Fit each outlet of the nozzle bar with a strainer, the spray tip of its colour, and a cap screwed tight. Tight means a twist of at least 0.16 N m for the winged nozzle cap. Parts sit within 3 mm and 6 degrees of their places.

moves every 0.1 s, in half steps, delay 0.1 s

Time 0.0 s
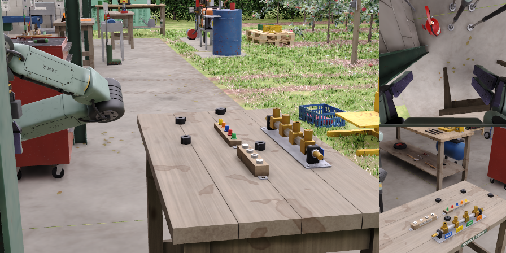C515 R401589528500600500497500600120e446569594

hold
R500494500
R500480500e500482500
R500464500e500464500
R500456500e500454500
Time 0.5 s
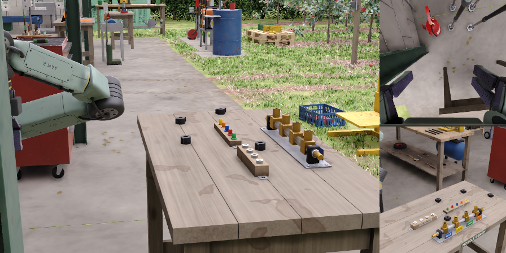C515 R401586528500600500497500600120e446568594

R500458500e500456500
R500468500e500466500
R500484500e500480500
hold
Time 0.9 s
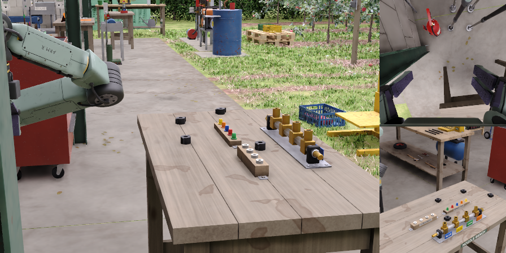C515 R400578528500600500497500600120e446559594

hold
hold
hold
hold
B503503500
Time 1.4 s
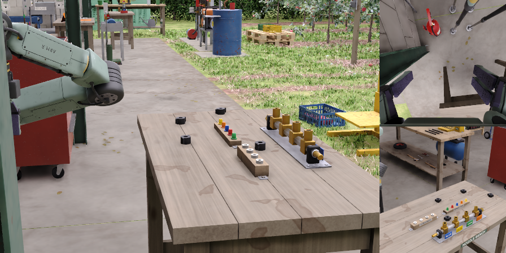C515 R401578528500600500497500600120e446558594

B510508500
B518514500
B525520500
B531525499
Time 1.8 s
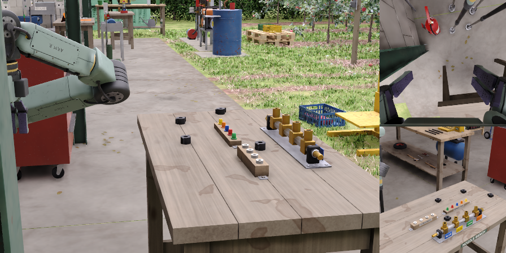C515 R405578532500600500497500600120e450558597

B538530499
B543534499
B548538500
B551541499
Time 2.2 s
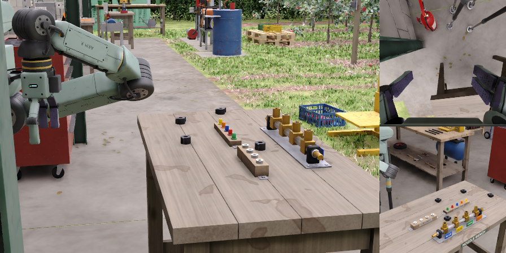C515 R421578545500600500498500600120e464558609

B553543499
B553543499
B554543500
B551541500
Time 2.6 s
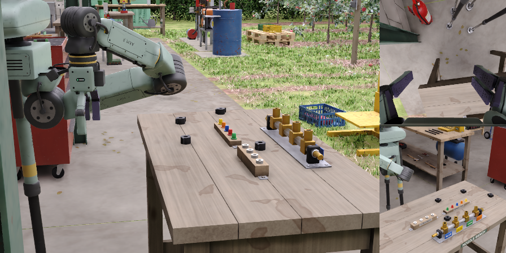C515 R443578564500600500498500600120e486558627

B549539499
B546537499
B541533499
B536529500
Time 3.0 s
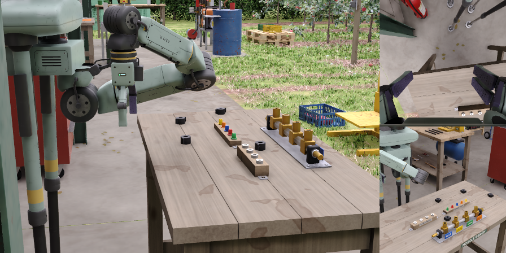C515 R464578580500600500498500600120e507558644

B530524500
B523518500
B515512499
B507506500
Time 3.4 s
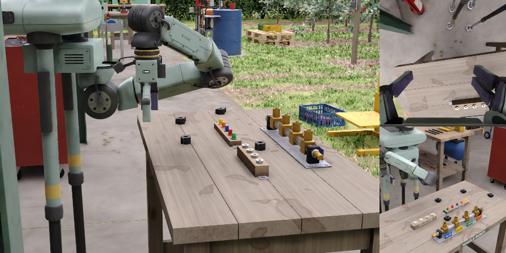C515 R475578590500600500498500600120e520558655

hold
hold
hold
hold
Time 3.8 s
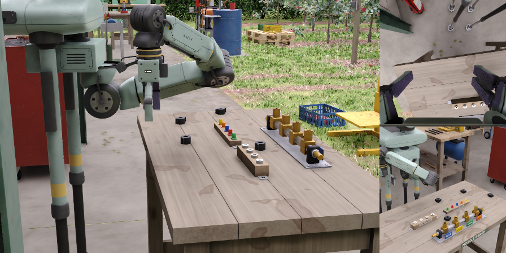C515 R476578591500600500498500600120e522558657

R504500501500498500460
R517504506500488500460e496486531
R538510511500474500460e489470562
R565516519500456500460e476450599
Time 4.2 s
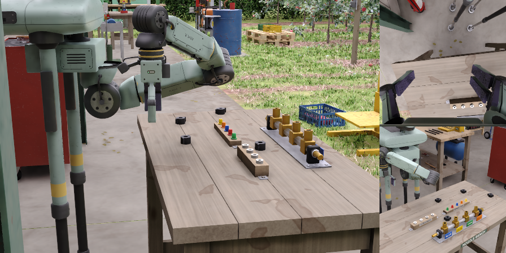C515 R478579591500600500492500600112e522557659

R586522524500442500460e465444608
R599524528500434500460e466460598
R603526529498430500460e475488576
R605528529500430498460
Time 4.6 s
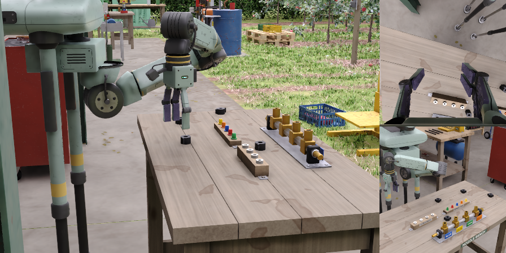C515 R497584597499600501452499588076e516547679

R603528529500430498460
R603528529500428498500
R605528529500428498500
R605528529500430498500
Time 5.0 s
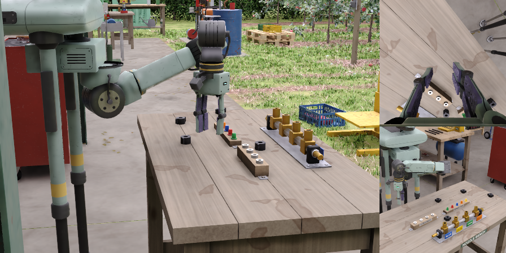C515 R518589603499600500415499552040e512548690

R601528527500432498500
R597530526500432498500
R591532525500436498500e508522501
R569528518500450498500e510526501
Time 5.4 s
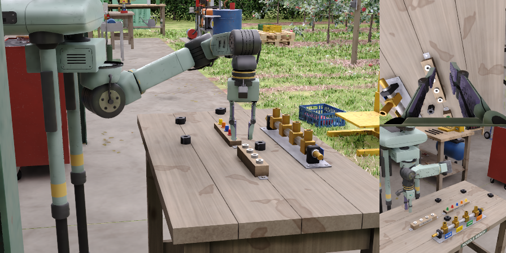C515 R540596609500600500400500504032e511549693

R546524509500466498500
R521512503500482498500
R506504499
hold
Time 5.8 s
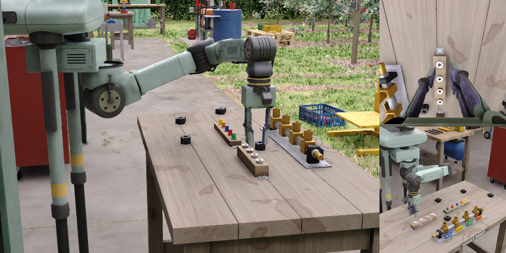C515 R548600611500600500402500482032e513552693

hold
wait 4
R498498498
hold
hold
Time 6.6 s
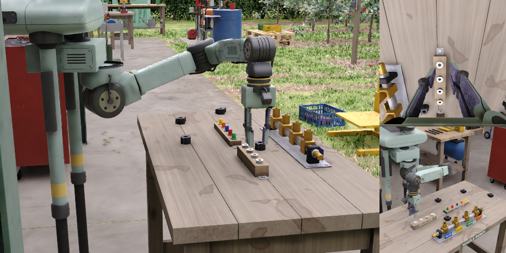C515 R548600611500600500402500483032e513552693

hold
R504516501
R507532503500500502500
R511548506
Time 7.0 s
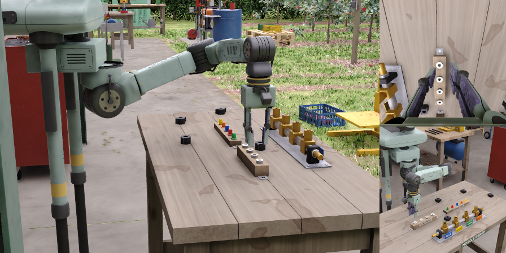C515 R548601611500600500402500483032e513553693

R513554506
R509548505
R502534502
R500516500
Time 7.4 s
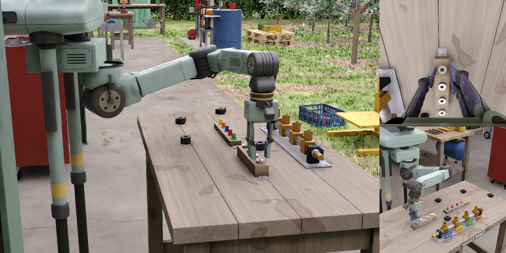C515 R550611612499600500402499483032e514558694

R500506500
hold
R500500500500500500484
hold
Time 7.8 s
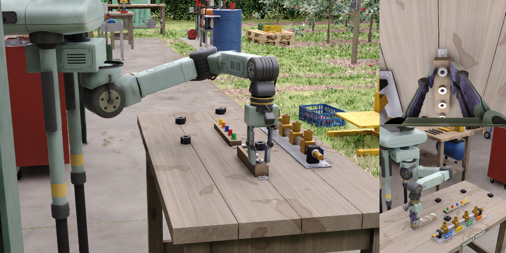C515 R550613612499600500402499483032e514559695

hold
hold
hold
hold
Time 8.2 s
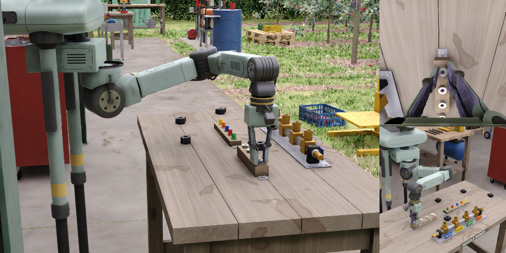C515 R550613612499600500402499483019e514559695

R500500500500500500494
hold
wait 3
R500478500
R500456500
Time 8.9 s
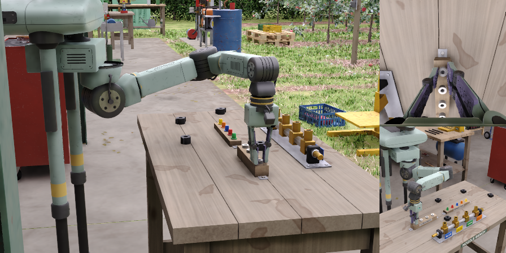C515 R550613612499600500402499483019e514559695

R505446503
R516446510
R539448529
R564448547
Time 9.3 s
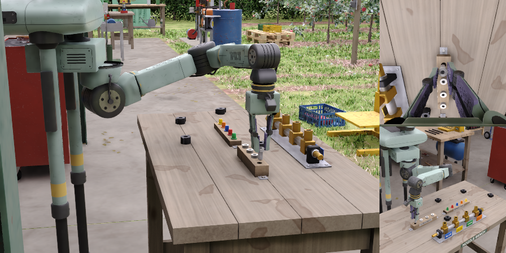C515 R552603613499600500402499483019e513554694

R580454561
R584456564
R586462564
R589464566
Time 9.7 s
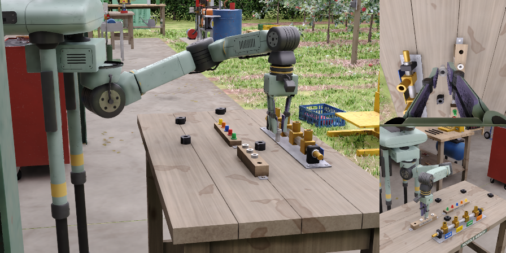C515 R567593625499600499402499483019e512552694

R589466568
R582470563
R566476551
R545484534
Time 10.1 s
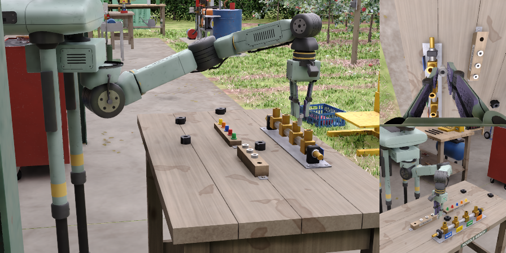C515 R585586638498600499402498483019e514550688

R523492517
R509498505
hold
hold
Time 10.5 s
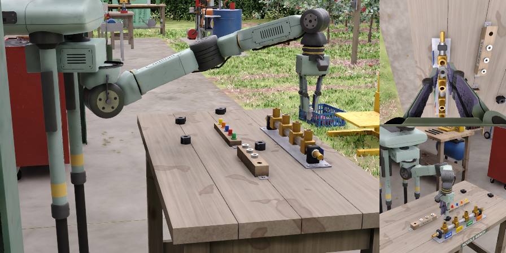C515 R591583643499600500402499483019e515549684

R500502500
hold
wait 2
R500520500
R500540502500500498500
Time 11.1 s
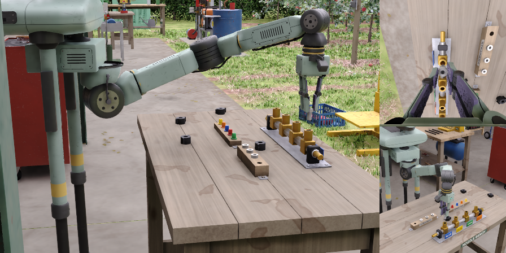C515 R591584643499600500402499483019e515549684

R503546504
R502538502
R500534500
R500530500
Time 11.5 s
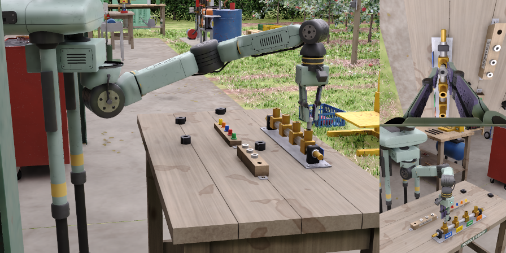C515 R591592643500600500402500483019e515553687

R500526500
R500524500
R500516500
hold
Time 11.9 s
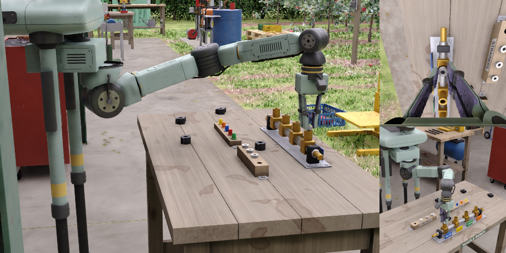C515 R591598643500600500402500483019e515556689

R500504500
hold
R500500500
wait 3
R500500500500500500512
hold
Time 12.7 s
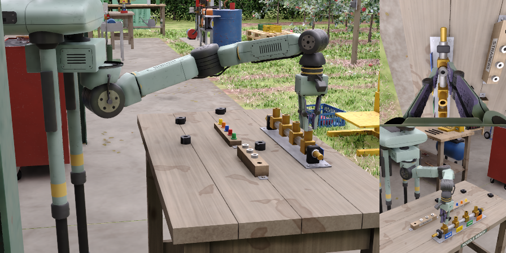C515 R591598643500600500402500483019e515556690

hold
hold
hold
R500486498
